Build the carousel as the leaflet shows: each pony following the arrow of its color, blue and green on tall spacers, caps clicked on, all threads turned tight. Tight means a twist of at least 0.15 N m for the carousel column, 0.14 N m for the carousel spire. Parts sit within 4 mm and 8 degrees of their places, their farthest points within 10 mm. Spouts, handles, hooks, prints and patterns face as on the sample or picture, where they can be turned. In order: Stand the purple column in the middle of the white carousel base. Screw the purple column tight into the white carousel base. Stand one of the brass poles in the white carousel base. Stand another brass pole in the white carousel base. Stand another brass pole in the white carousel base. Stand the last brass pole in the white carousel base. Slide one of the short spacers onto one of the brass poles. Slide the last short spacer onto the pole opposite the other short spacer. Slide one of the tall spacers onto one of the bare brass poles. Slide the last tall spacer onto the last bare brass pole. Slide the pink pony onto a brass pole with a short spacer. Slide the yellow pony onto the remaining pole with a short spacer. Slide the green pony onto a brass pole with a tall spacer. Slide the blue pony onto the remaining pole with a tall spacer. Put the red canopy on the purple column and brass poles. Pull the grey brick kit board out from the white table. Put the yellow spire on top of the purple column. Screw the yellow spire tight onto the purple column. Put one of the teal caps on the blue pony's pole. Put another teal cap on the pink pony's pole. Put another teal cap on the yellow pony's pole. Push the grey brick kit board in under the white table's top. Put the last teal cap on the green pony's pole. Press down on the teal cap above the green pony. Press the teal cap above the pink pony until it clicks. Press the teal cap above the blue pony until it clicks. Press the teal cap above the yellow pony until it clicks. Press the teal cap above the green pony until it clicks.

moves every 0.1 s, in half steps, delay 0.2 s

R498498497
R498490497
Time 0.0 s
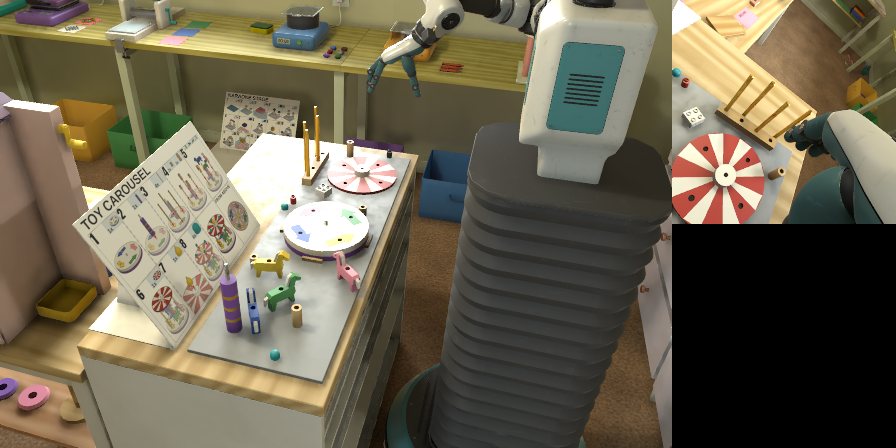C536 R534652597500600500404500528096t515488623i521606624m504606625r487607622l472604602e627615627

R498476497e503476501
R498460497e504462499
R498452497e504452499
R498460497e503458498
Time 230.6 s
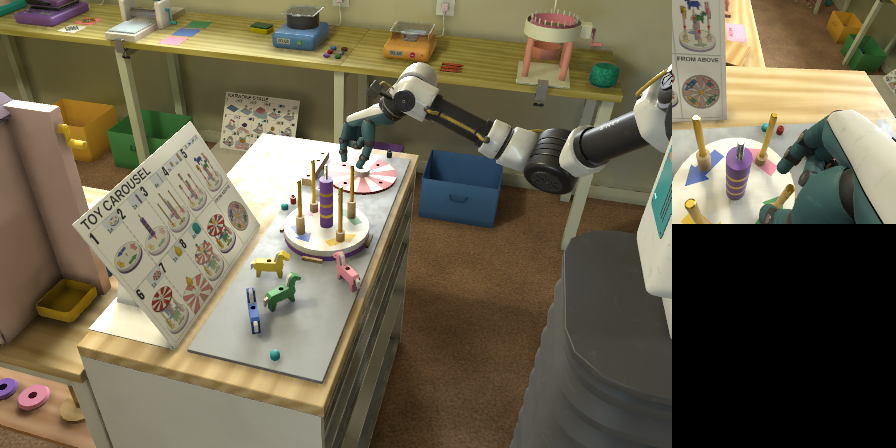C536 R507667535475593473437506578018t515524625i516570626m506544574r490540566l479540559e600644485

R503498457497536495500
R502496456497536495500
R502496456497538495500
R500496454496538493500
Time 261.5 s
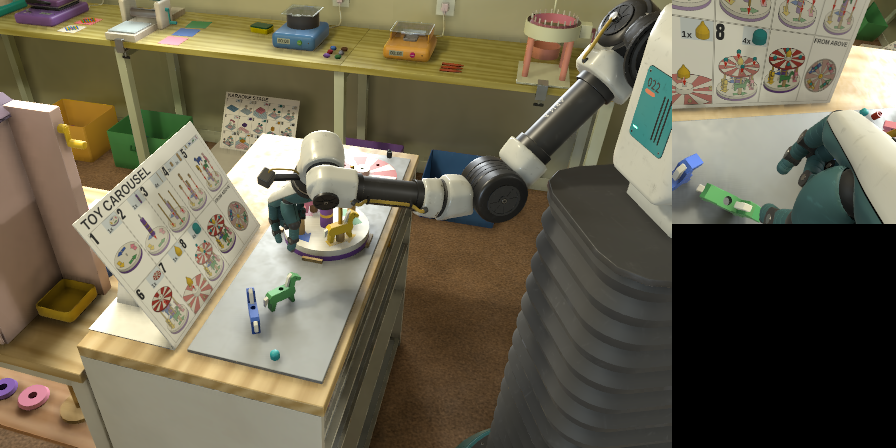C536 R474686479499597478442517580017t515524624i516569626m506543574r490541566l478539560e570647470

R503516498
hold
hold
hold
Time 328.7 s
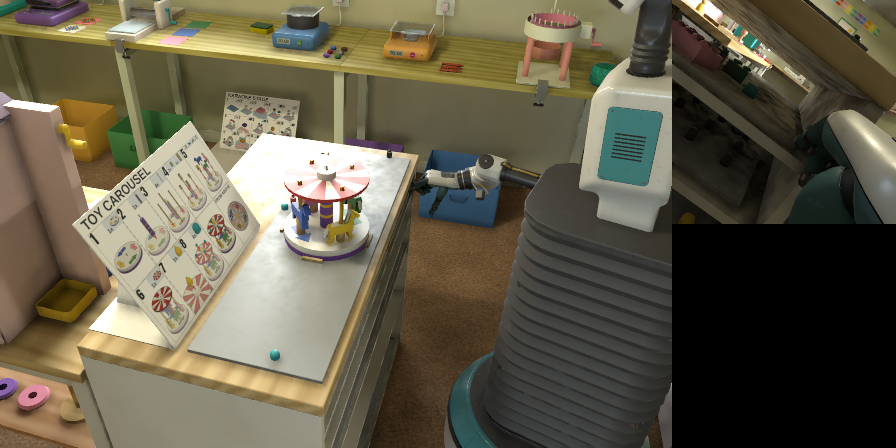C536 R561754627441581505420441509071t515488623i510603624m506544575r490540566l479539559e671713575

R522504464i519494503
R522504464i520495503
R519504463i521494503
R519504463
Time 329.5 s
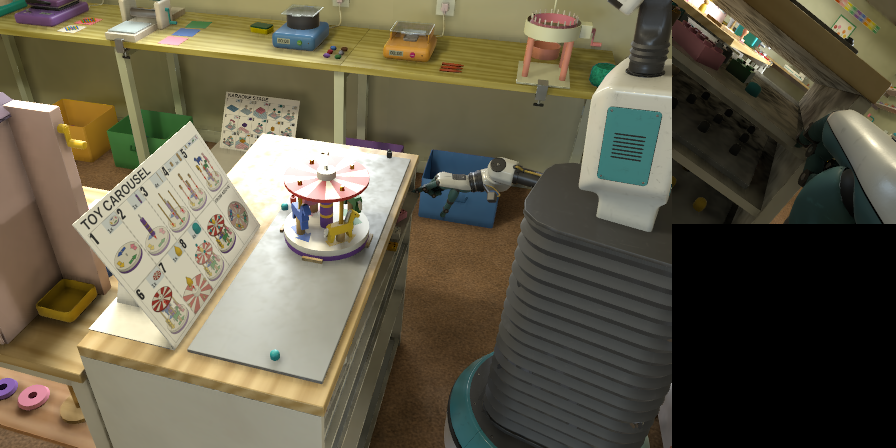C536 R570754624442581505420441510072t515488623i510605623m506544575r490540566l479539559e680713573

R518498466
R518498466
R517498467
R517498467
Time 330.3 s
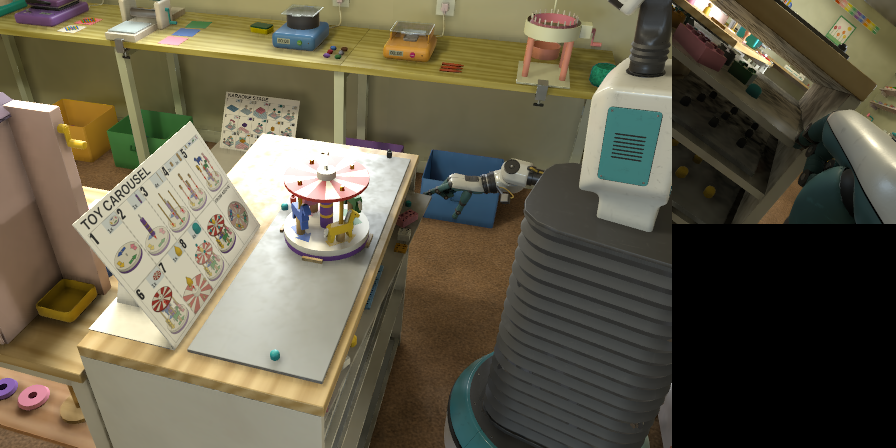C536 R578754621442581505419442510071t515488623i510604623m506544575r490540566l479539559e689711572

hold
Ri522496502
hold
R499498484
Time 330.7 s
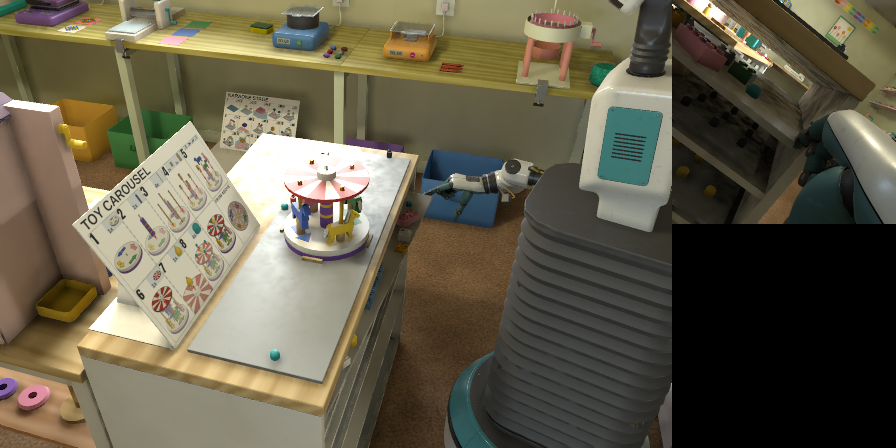C536 R578754621442581505420441510071t515488623i510604623m506544575r490540566l479539559e689711572

R501496497i521495503
R506492508i521493503
R511490517i520492503
R526486507i516493502
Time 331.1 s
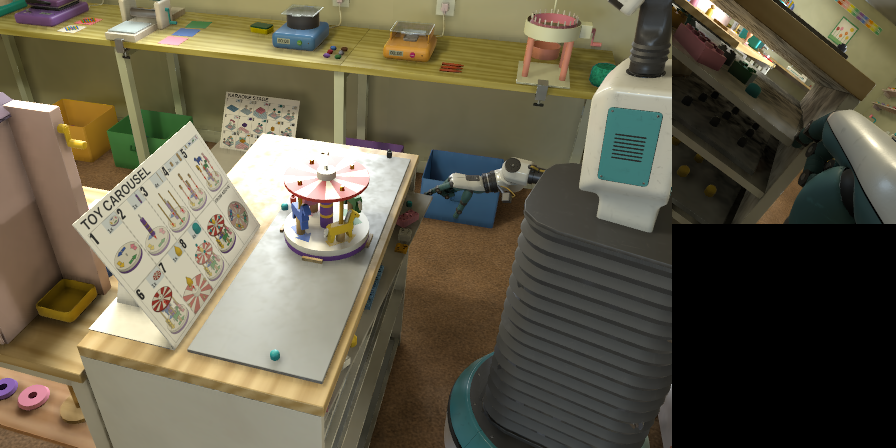C536 R578753623442581504419442508071t515488623i516603624m506544575r490540566l479539559e689710576

R539478490i512493501
R544472480i507496501
R539470479i503499500
R526478485i498503500
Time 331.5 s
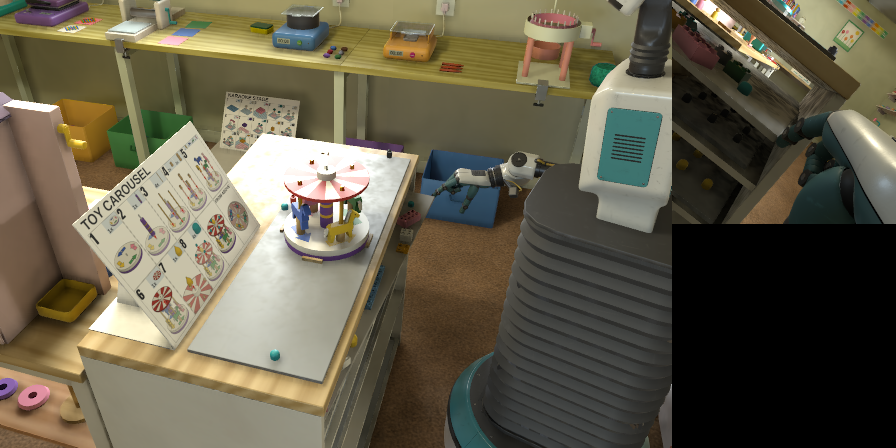C536 R585750623443582503418443506066t515488623i528594627m506544575r490540566l479539559e698706580

Ri489509498
R502496499500498500500i489510497
Ri491508498
Ri494504498
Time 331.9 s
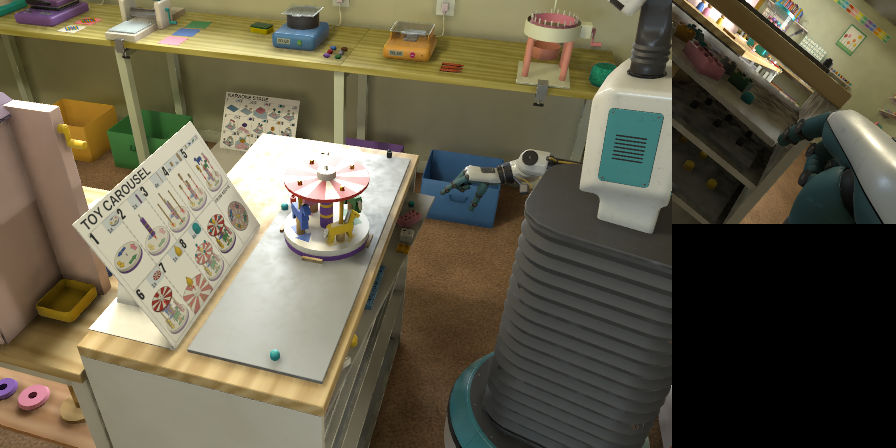C536 R589748622443582503418443504070t515488623i521602625m506544575r490540566l479539559e703704581

hold
Ri498500500
hold
hold
hold
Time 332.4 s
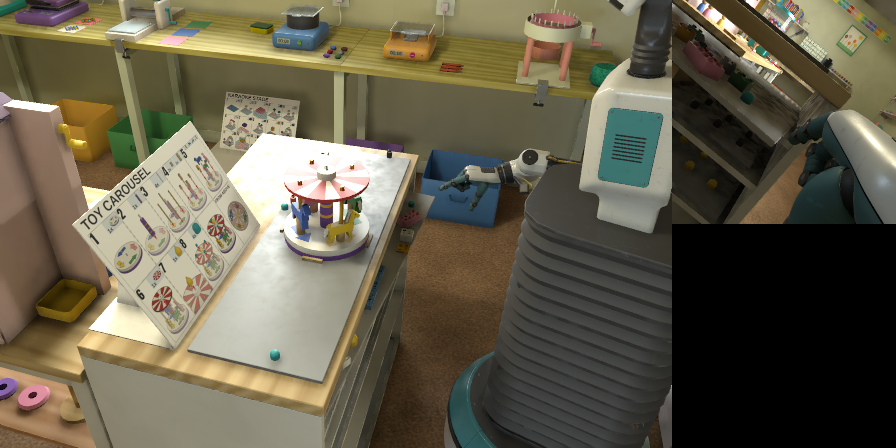C536 R589748622443582503418443504072t515488623i515606624m506544575r490540566l479539559e703704581

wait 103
R498498497492502498500t500508502i500492502
R497498495484506498500t500516502i500483502
R494496494474510498500t500515501i500484501
R494496494468512495500t500511500i500489500
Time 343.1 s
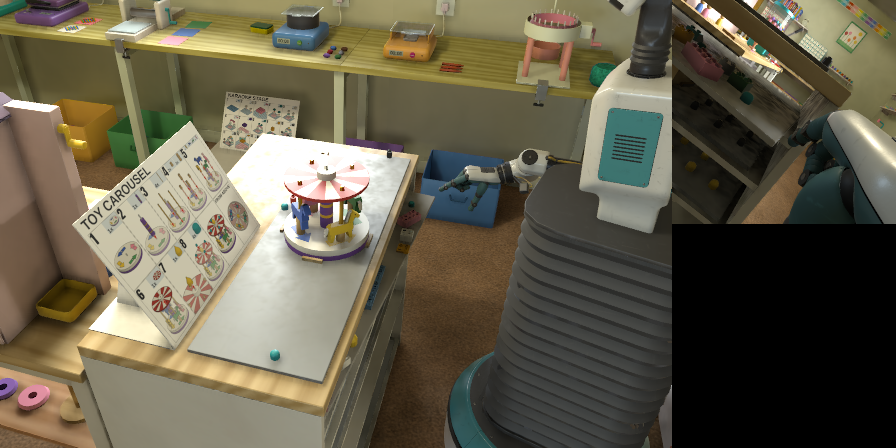C536 R589748621443582499418444508060t515495625i515597626m506544575r490540566l479539559e702704581

R494496494465512495500t500508499i500490499
R494496492463512496500t500511500i500488500
R494496492463514496500t500512500i500488500
R494498494461514495500t500511500i500495500
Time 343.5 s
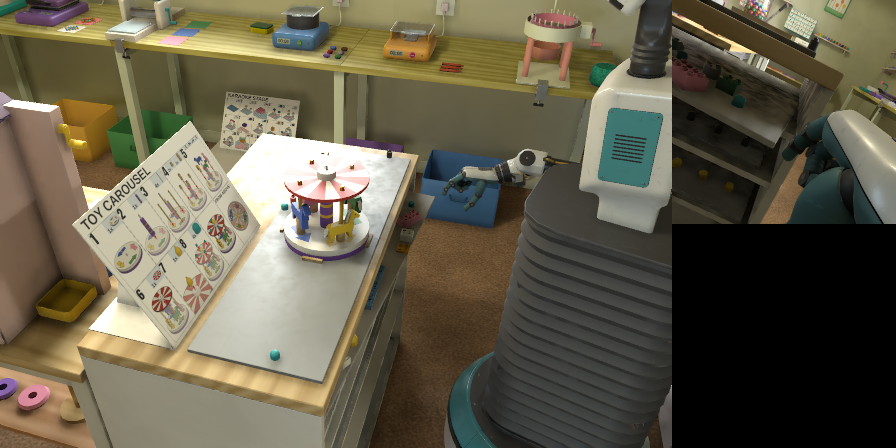C536 R588748620445582483418451529038t515509624i515581625m506544575r490540566l479539559e700705580

R494498494462514494500t500508500i500495500
R494498494463514496500t501506499i501490499m500500499r500500499l500500499
R494498492463514496500t500501500i499497500r500500501l500499500
R494498492463512496500t501511498i501489498m500500499r500500499l500500499
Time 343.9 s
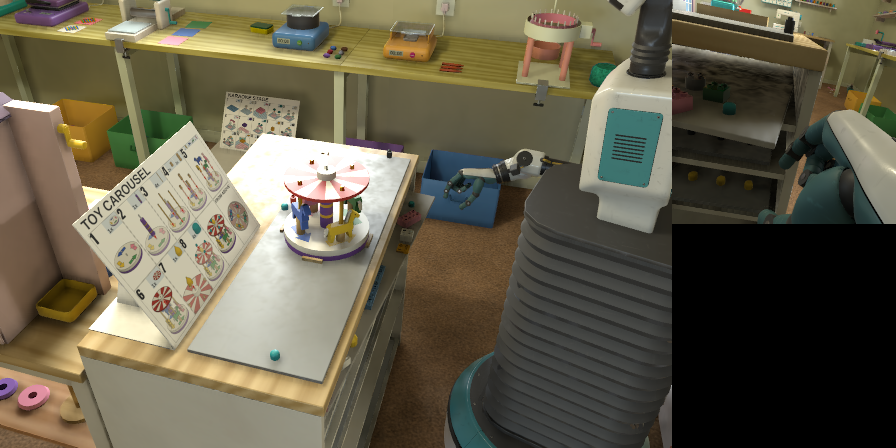C536 R587748618445577467420465549022t515521624i516572625m506544575r490540566l479539559e698706579

R494498492463512496500t499500500i499503500m500500501r500500501l500500501
R494498492462514497500t500499500m500500501
R494500492462514494500i499506501
R494500492462512494500
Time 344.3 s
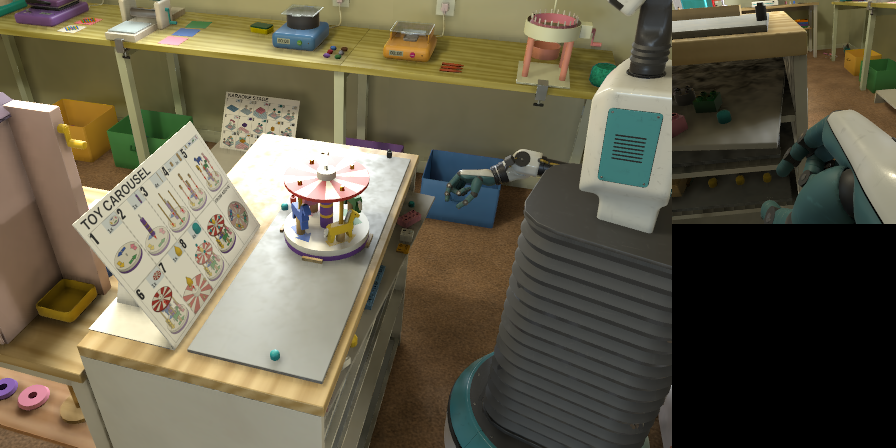C536 R585747616443567452425482564018t515524624i515570625m506544574r490540566l478539560e697707579

R496500493463512496500
R497500492463514496500
R496498491463514496500
R495498489462514494500
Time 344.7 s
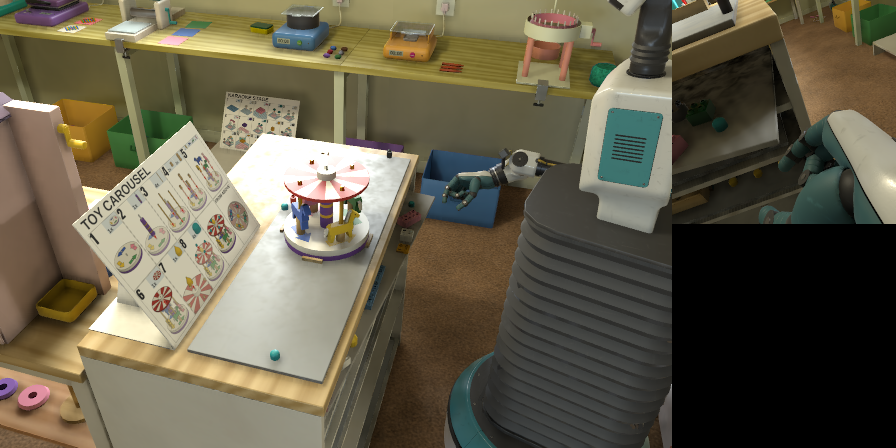C536 R584748614441555441431504573021t515522624i515572625m506544575r490540566l478539560e695707579

R494500492462512494500
R494500492463512496500
R496500491463514496500
R498500489463514496500
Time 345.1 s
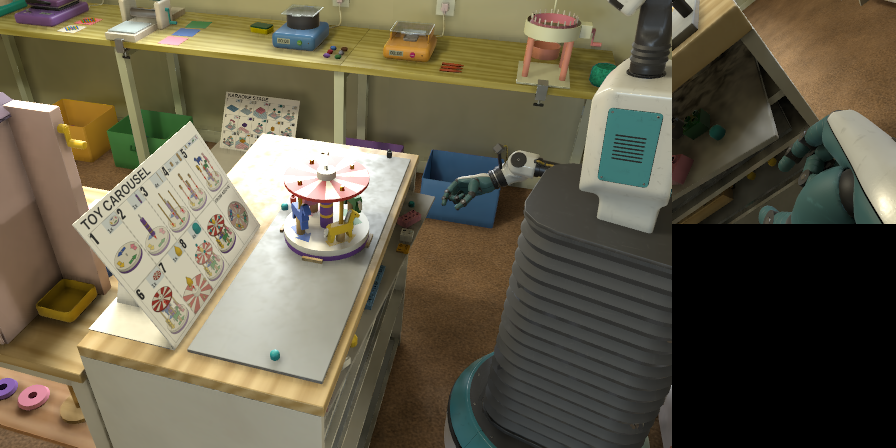C536 R583747612436540434439527575021t515522624i515572625m506544575r490540566l478539560e694708579

R498500489463514496500
R495500489463512496500
R495500489461512495500
R495500489463514496500
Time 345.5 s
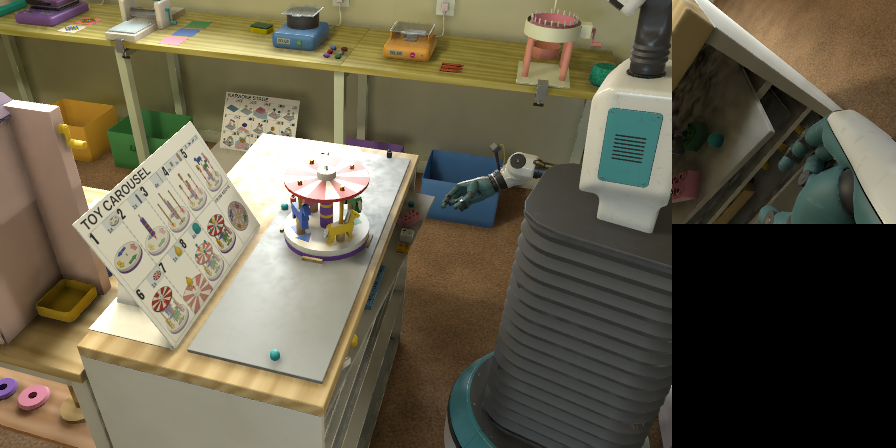C536 R582747610430523432448548570021t515522624i515572625m506544575r490540566l478539560e693708578

R495502489463514496500
R497502488463512496500
R497500488462512494500
R497498488462514494500
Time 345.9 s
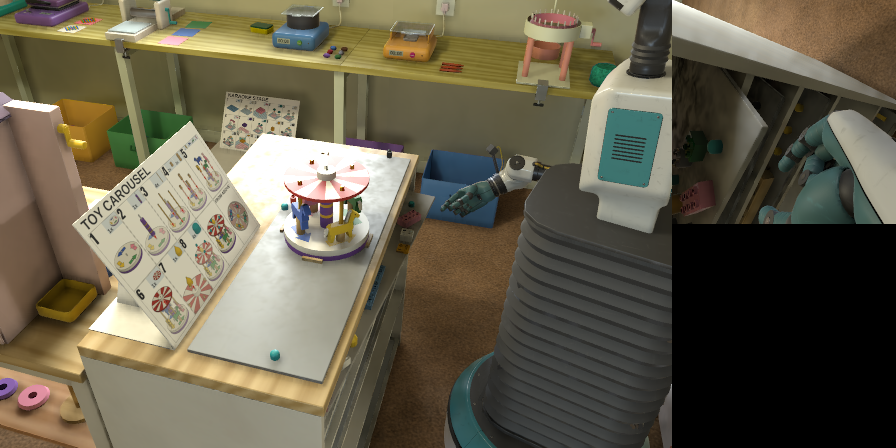C536 R581747608424507435456568559021t515522624i515572625m506544575r490540566l478539560e693709577

R497498488463514496500
R497500488463512496500
R496500486463512496500
R494500487463514496500
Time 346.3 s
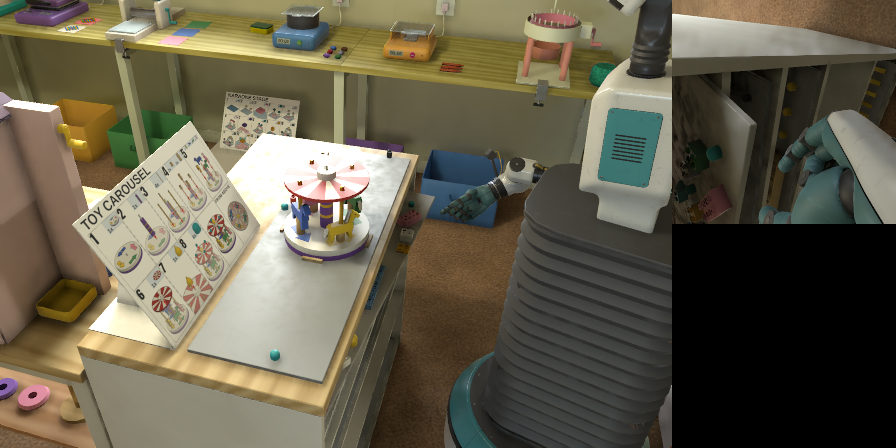C536 R580747606418493443463583542021t515522624i515572625m506544575r490540566l478539560e692709576

R496498486463512496500
R497498488466512496500
R496498491473510496500
R498498494482506498500
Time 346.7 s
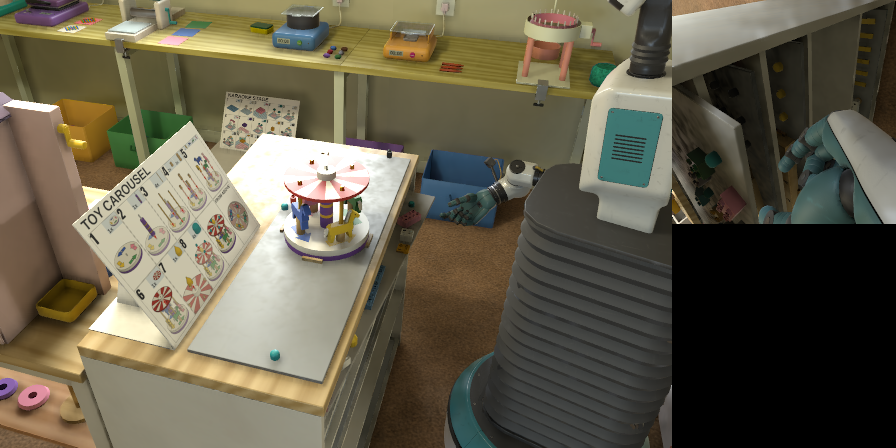C536 R579747604413482454469593522021t515522624i515572625m506544575r490540566l478539560e692710573

R498498497490502499500
hold
hold
hold
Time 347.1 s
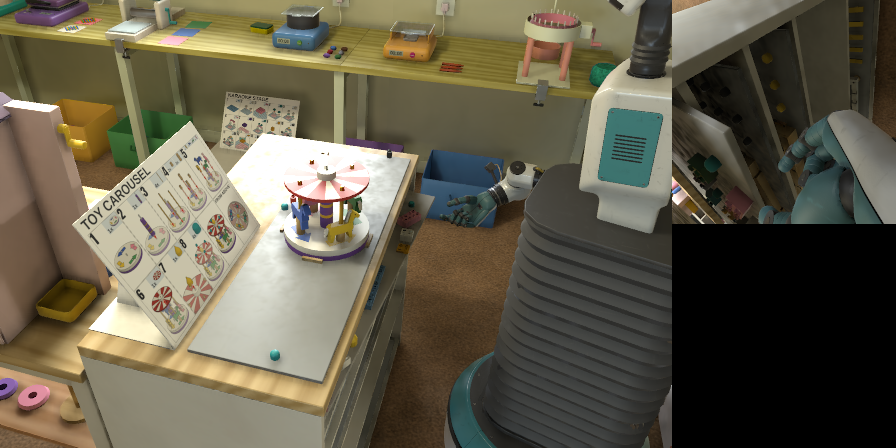C536 R579747604412478458470595514021t515522624i515572625m506544575r490540566l478539560e692710573

R487496502
R474496508
R465496512
R463498510
R463498510
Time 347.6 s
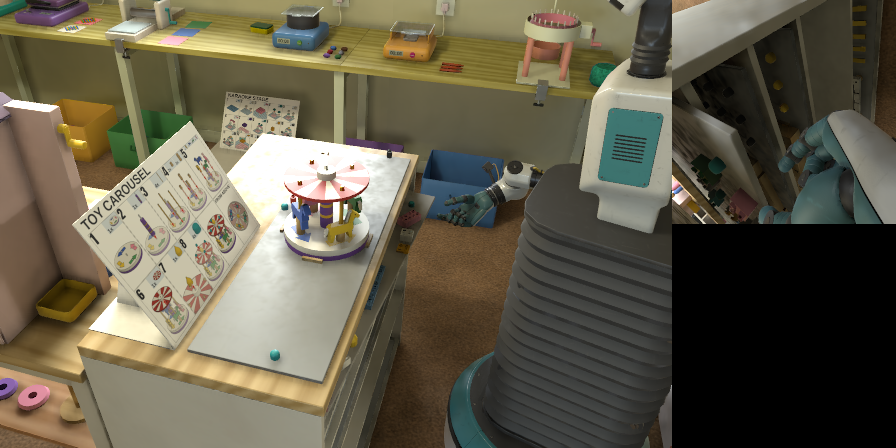C536 R575747605412478458470594514021t515522624i515572625m506544575r490540566l478539560e687711573

R463496510
R468496510
R472498509
R483498504
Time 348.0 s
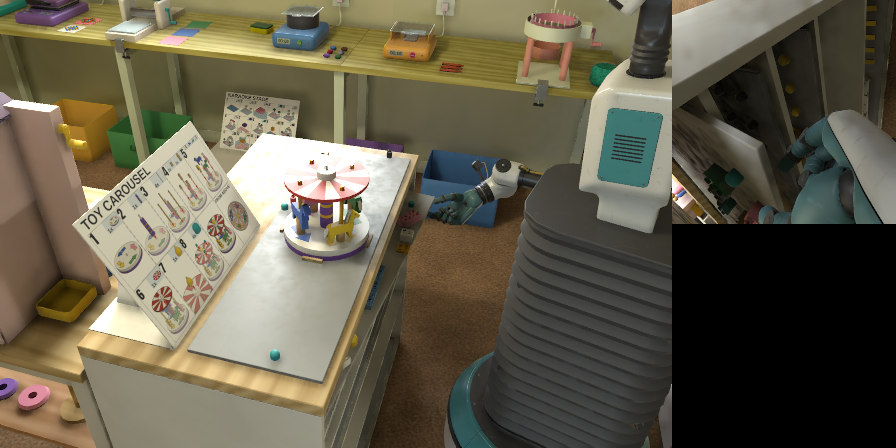C536 R568747608412478458470594514021t515522624i515572625m506544575r490540566l478539560e679712574

hold
hold
hold
hold
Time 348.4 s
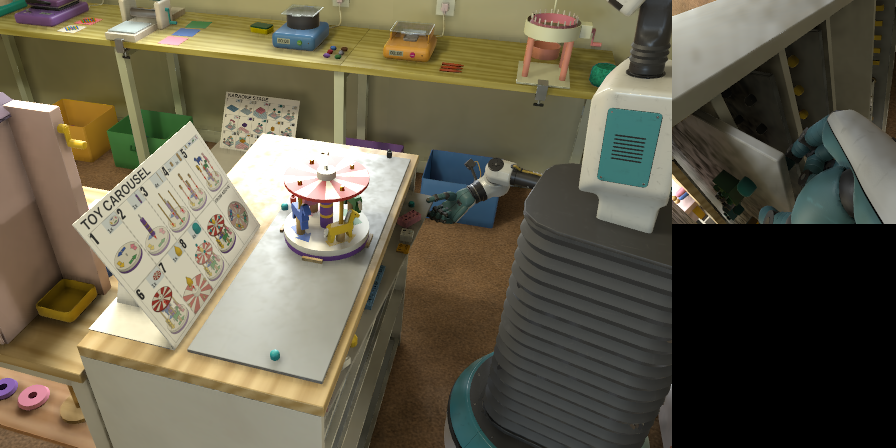C536 R565747609412478458470594514021t515522624i515572625m506544575r490540566l478539560e677713575

Rt500505500i500495500
hold
Ri500495500
Rt500504500i500495500
Ri500495500
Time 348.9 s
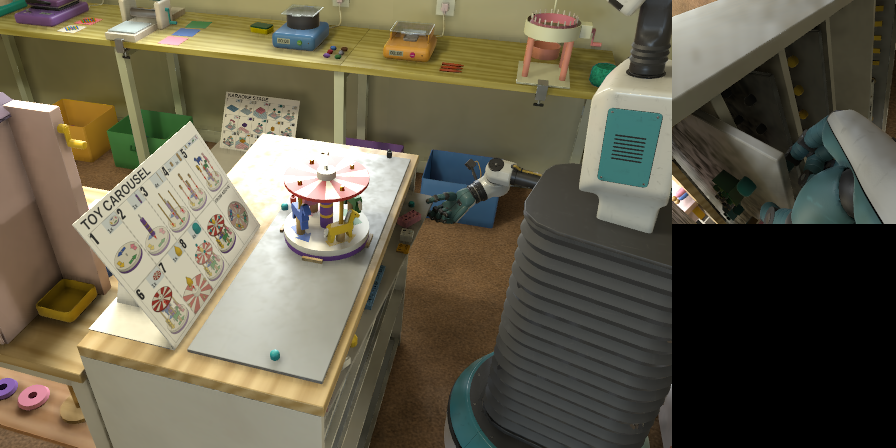C536 R565747609412479458470594514014t515526624i515568625m506544575r490540566l478539560e677713575

Rt500503500i500495500
Rt499503500i500495500
Rt499503500i500495500
Rt500503500i501495500
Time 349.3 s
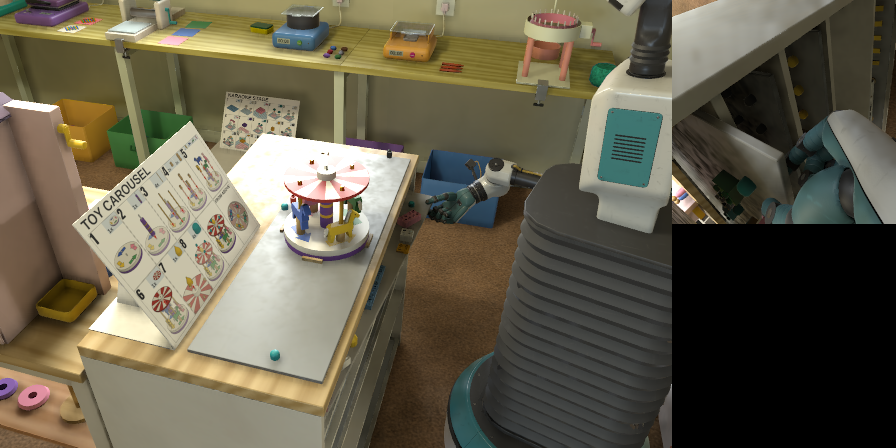C536 R565747609412479458470594514008t515530624i515562626m506544575r490540566l478539560e677713575

Rt500504500i501494500
Rt500504500
Rt500504500i500500499
Rt500504500i500500499
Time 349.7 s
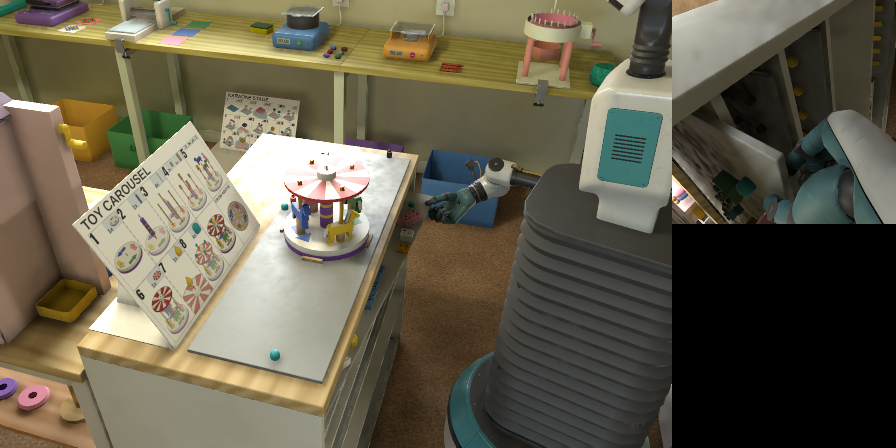C536 R565747609412479458471595514002t515534624i516558626m506544575r490540566l478539560e677713575

Rt502513496i503483494m500500498r500500498l501500499
R499496498t503527488i506468485m500500497r500500497l501500497
Rt504529485i507465482m500500497
Rt502522490i505473487m500500497r500500497l501500497
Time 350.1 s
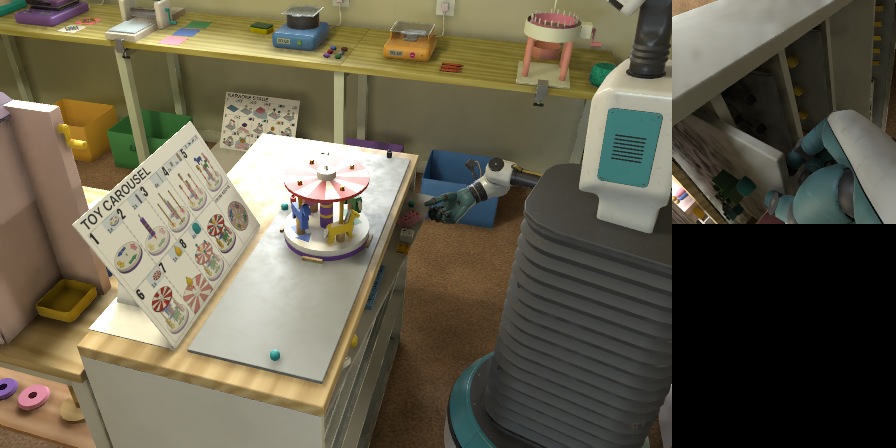C536 R565747609412479458471595514000t516537624i516556626m506544572r490540564l479539558e677713575

Rt502526488i506471485m500500497r500500497l501500497
Rt503530485i507468482m500500497
Rt504534483i508464479m500500497r500500497l500500498
Rt504537480i508461476m500500497l500500498
Rm500500497r500501497l500500498
R507494503i509461475m500500497l500501498
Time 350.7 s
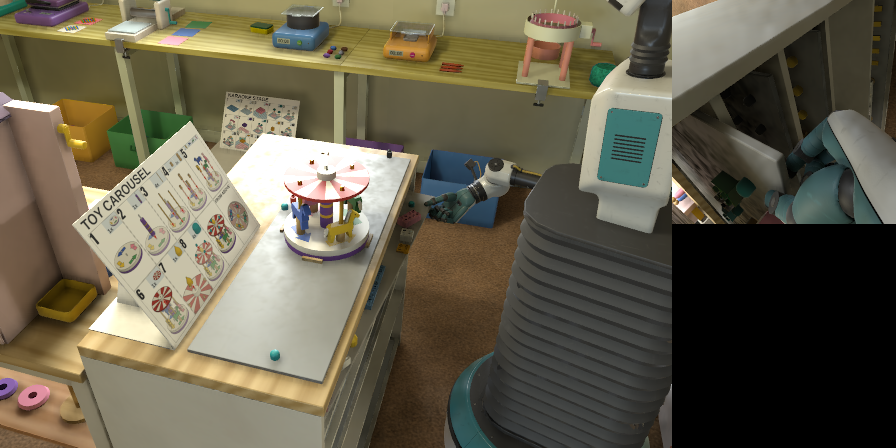C536 R565747609412479458471595514000t516536624i516555625m506544568r490540560l479539554e677713575

R513496508t504536480m500500497r500501498
R518496509
R522496512m500501498r500501498l500501499
R528496510
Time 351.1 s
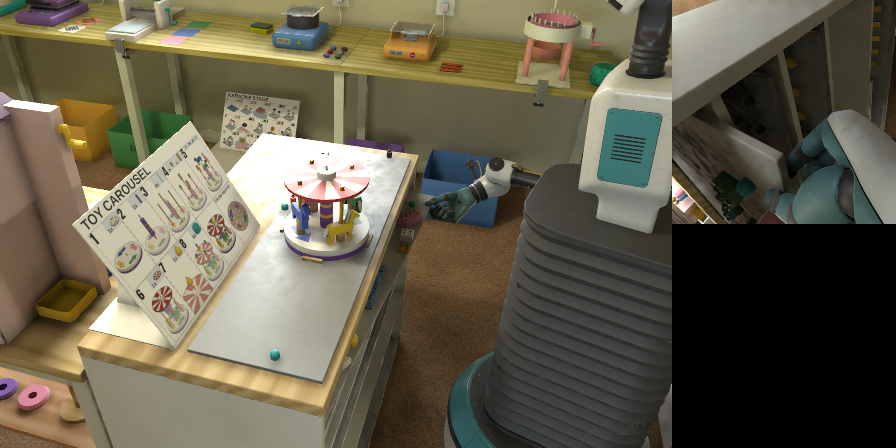C536 R565747609412479458471595514000t515537624i516556626m506544564r490541558l479540552e678712576

R533496509
R537498504t504534481i509459474r499502499l500501499
R535498495
R532496490
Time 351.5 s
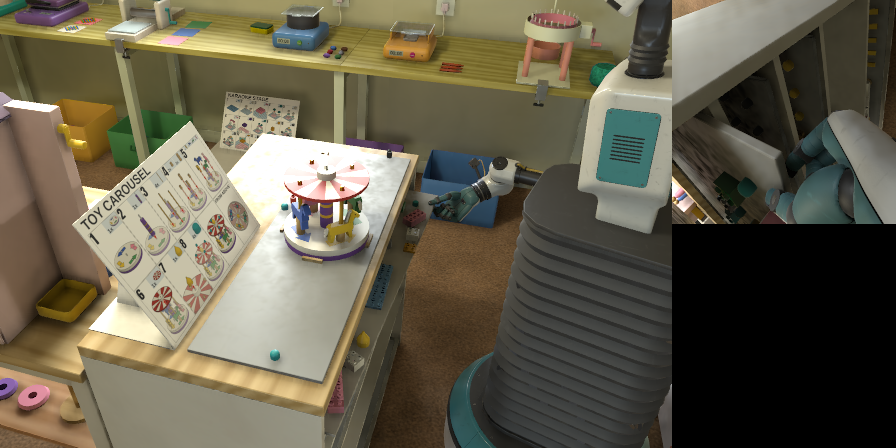C536 R570747611412479458471595514000t516538623i516556626m506545563r490542556l478541551e683711577

R529496490
R530498492
R532498490
R531496489
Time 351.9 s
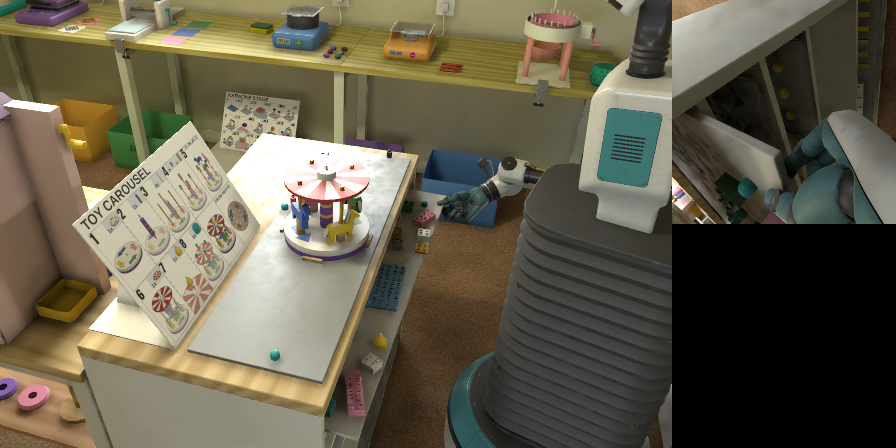C536 R575747609412479458471595514000t516538623i516556626m506545563r490543556l478542550e689710577

R528496484
R527498482
R524498479
R526498478
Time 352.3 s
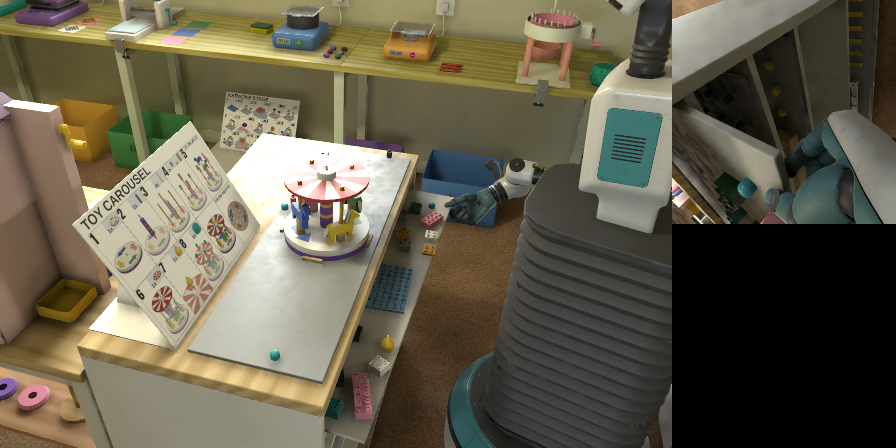C536 R580747606412479458471595514000t516538623i516556626m506545563r490543556l478542550e694709575

R525496476
R522496476
R519496478
R513496484t502535481
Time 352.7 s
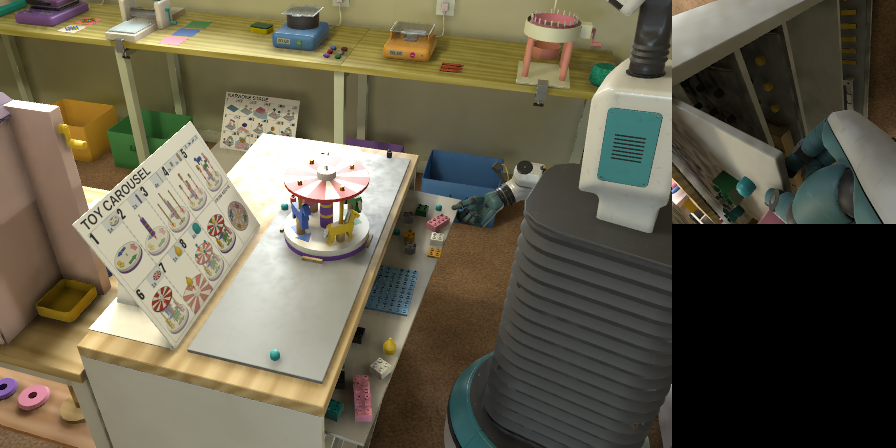C536 R585747603411479458471595514000t516538623i516556626m506545563r490543556l478542550e699707573

hold
hold
hold
Rt501527487i506468482
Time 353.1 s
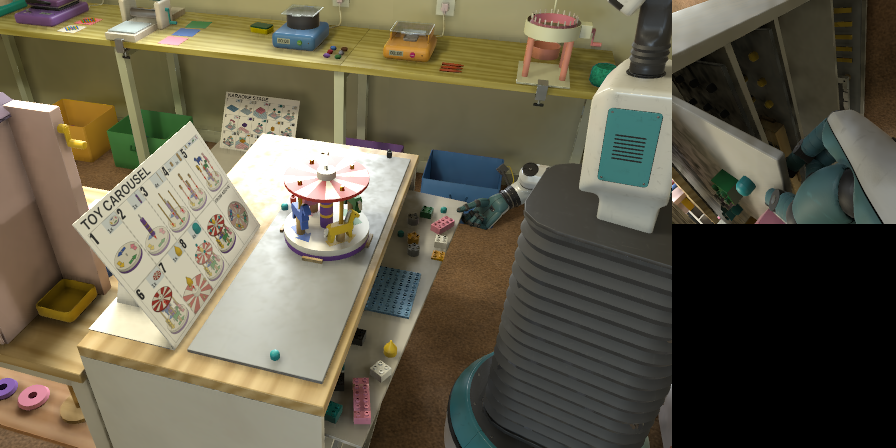C536 R587747601412479458471595514000t516538623i516556626m506545563r490543556l478542550e701706572

Rt500510497i502488496
R498496497t500499500i500501500
Rt500497500i499503500
Rt500496500i499505500
Rt500484500i499516499m500498503r500498504l500498504
Rt499486500i499517498m500499503l500499503
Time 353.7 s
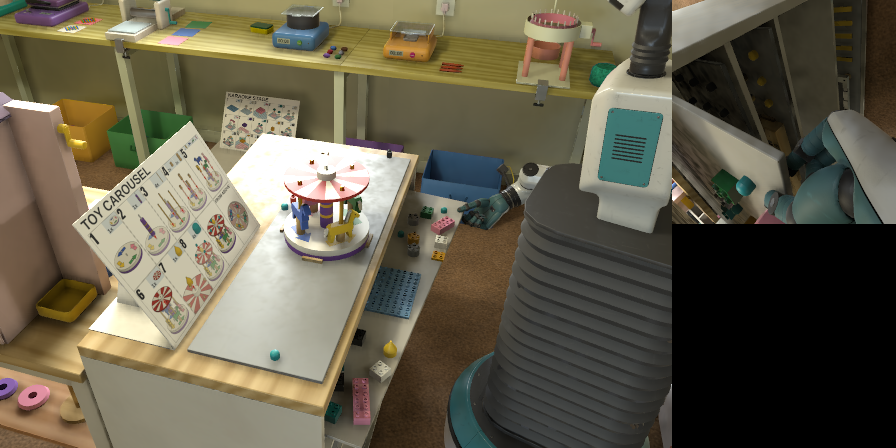C536 R587747600412479458471595514002t516535624i516559626m506545563r490543556l478542550e701707572

Rt500490500i500511499m500499507r500498507l501498506
Rt499497500i500502500m500499507r500500504l501499502
Ri500498501m500500506r500500502l500500502
Rm500500504r500500502l500500502
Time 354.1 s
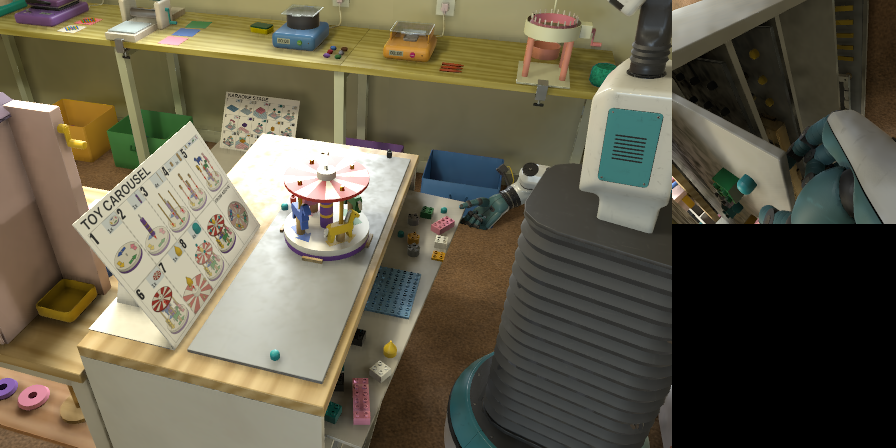C536 R587747600412478458470594514023t515521624i515575625m506544568r490541561l478540555e701707572

hold
Ri500499500r500500502
Rr500500502l501500502
hold
R502498499
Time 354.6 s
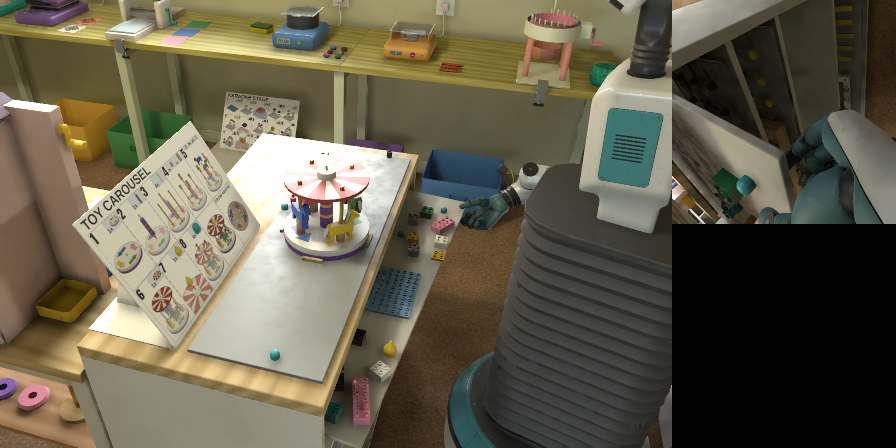C536 R587747600412478458470594514022t515521624i515573626m506543574r490541565l479539559e701707572

R514498496r500499501
R528498491
R539498486
R545498484
R542496487
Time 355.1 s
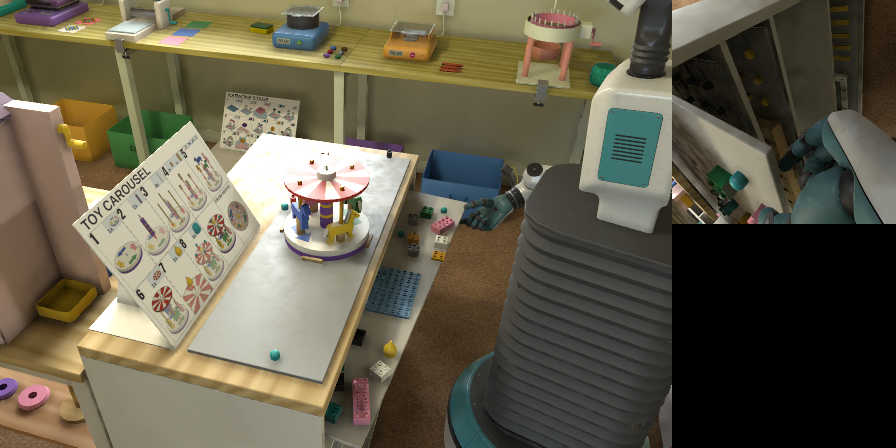C536 R592747599412479458470595514022t515521624i515573626m506543574r490540566l479540559e706704573

R529498490
R516498494
hold
hold
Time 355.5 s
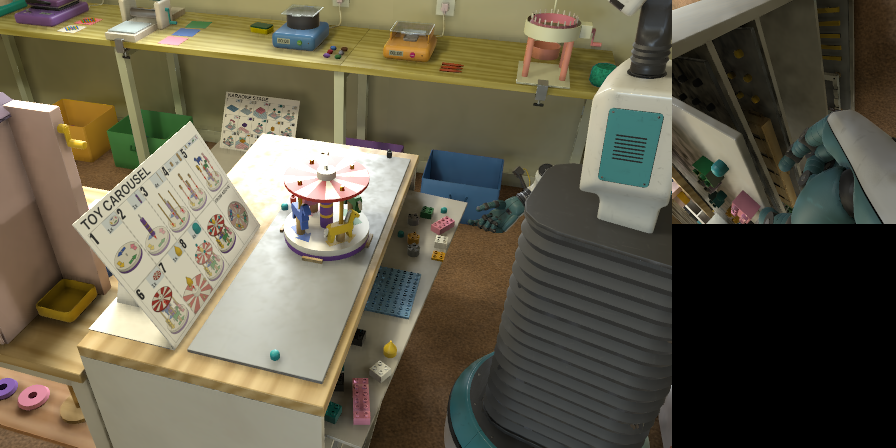C536 R599747597412479458470595514022t515521624i515573626m506543574r490540566l479540559e713700574

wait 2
R497496499
R497490499e500494500
R497480499e501484497
R499466498e501472497
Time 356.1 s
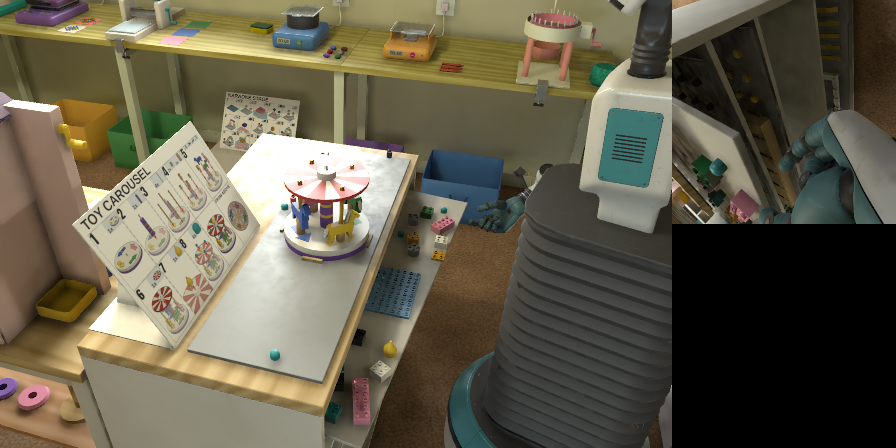C536 R599746597412478458470594514022t515521624i515573626m506543574r490540566l479540559e713699574

R499458498e501464497
R499448498e503458498
R499444498e503456498
R499446498502500499500e503456498
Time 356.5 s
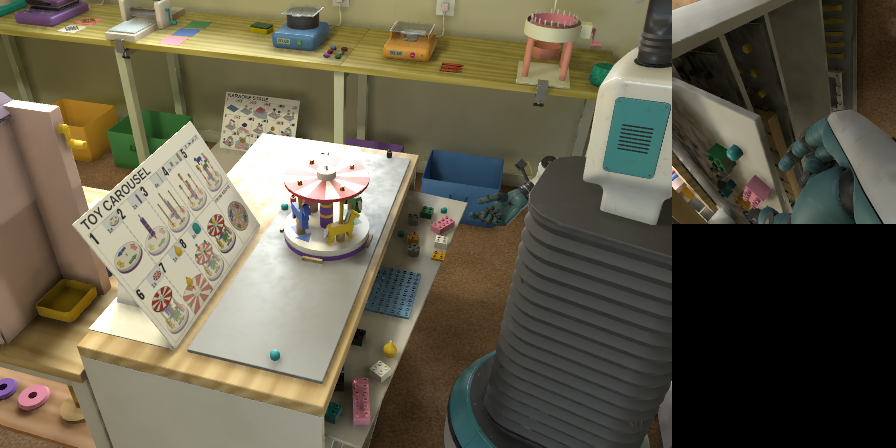C536 R599738597412478458470594514022t515521624i515573626m506543574r490540566l479540559e713692574

R499452498e501458497
R499458498e499460498
R497460499e499460498
R497458499e499460498
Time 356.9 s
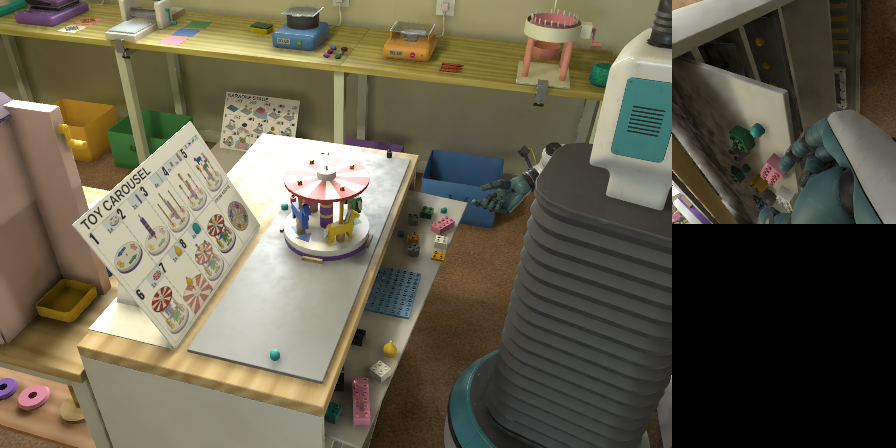C536 R599728597412479458470594515022t515521624i515573626m506543574r490540566l479540559e713684573

R499458498e499460498
R499456498e500458500
R499458498e500458500
R497458499e500458500
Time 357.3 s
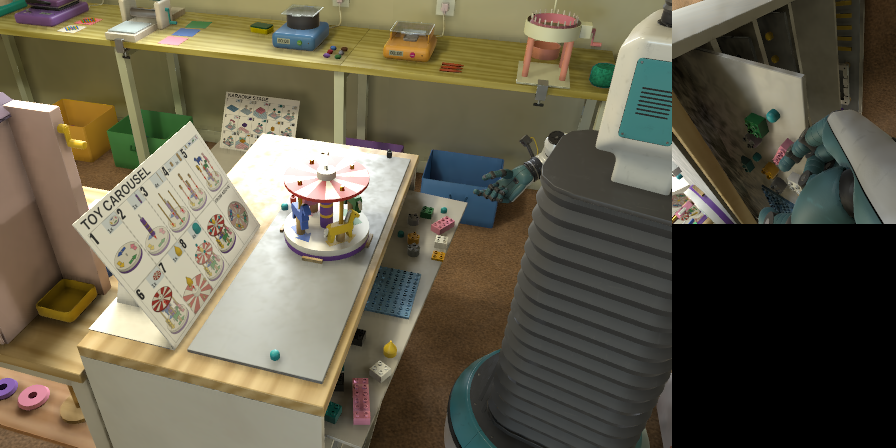C536 R599719597412479458470594515022t515521624i515573626m506543574r490540566l479540559e713675572

R499458498e498458501
R499458498e500458500
R499460498e500458500
R497458499e498458501
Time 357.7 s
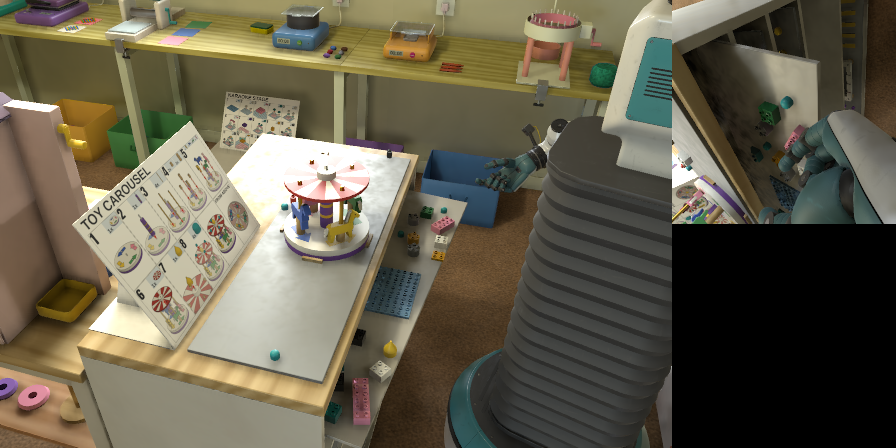C536 R599710597412479458470594515022t515521624i515573626m506543574r490540566l479540559e713667571

R497458499e498456501
R497464499e496458501
R499474498e494466499
R499486498
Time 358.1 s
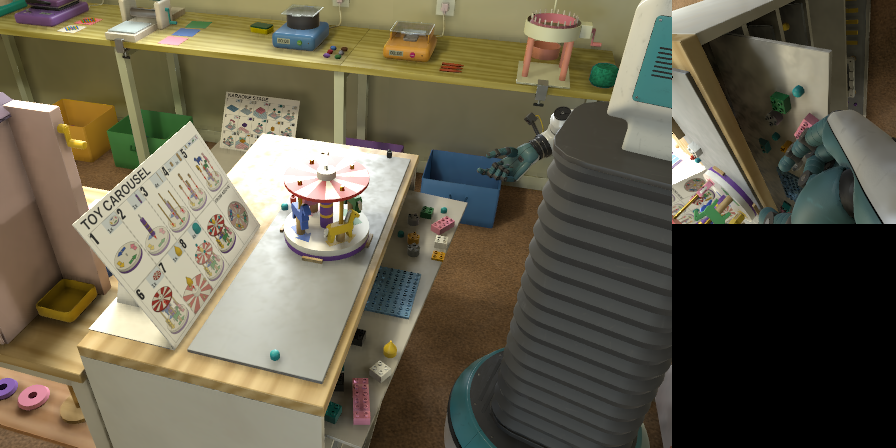C536 R599702597412479458470594515022t515521624i515573626m506543574r490540566l479540559e713658571

hold
hold
hold
hold
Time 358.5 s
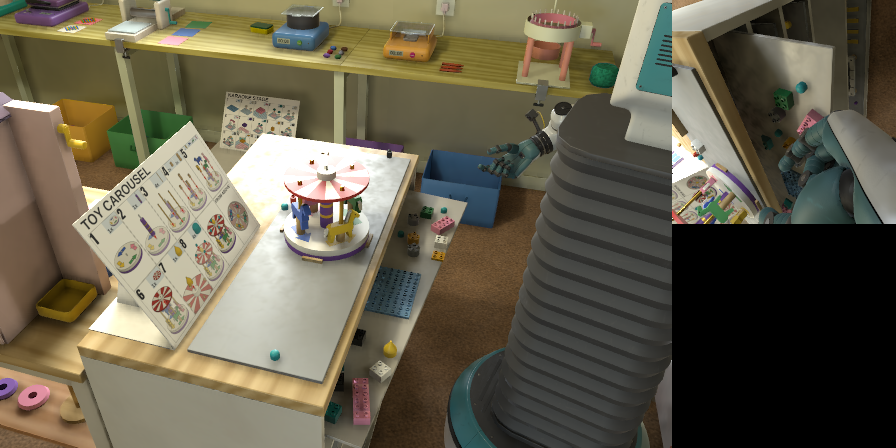C536 R599701597412479458470594515022t515521624i515573626m506543574r490540566l479540559e712656571

hold
Rt500499501i500502501m500500503
Rt500490502i501512502m499500515
Rt500479502i503522501m498516537
Rt500472498i507527498m498546546
Rt500477497i506520497m499560534
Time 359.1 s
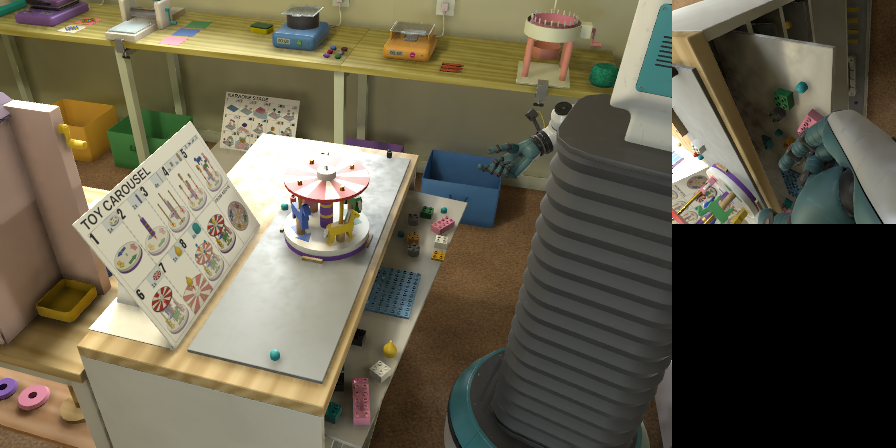C536 R599701597412479458470594515031t515515626i515581627m506542583r490540566l479540559e712656571

Ri506511498m502543514
Ri503504499m502524502
hold
hold
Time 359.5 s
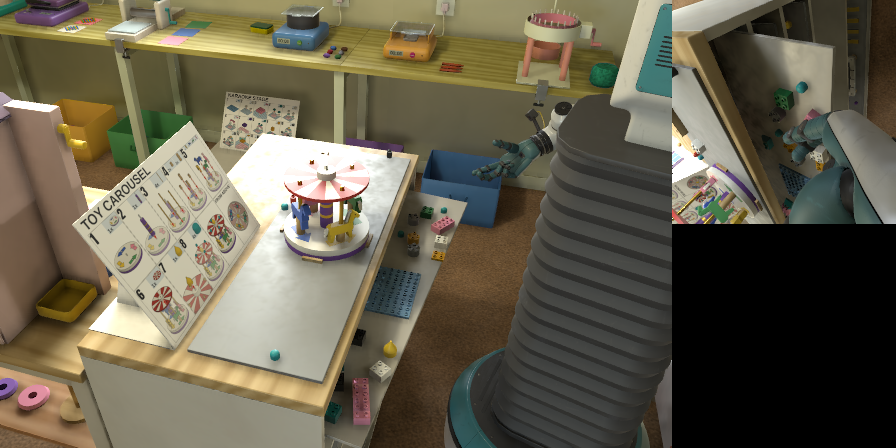C536 R599701597412479458470594515096t515489623i523605625m505600626r490540566l479540559e712656571

hold
B500502501
B500507504
B499515508
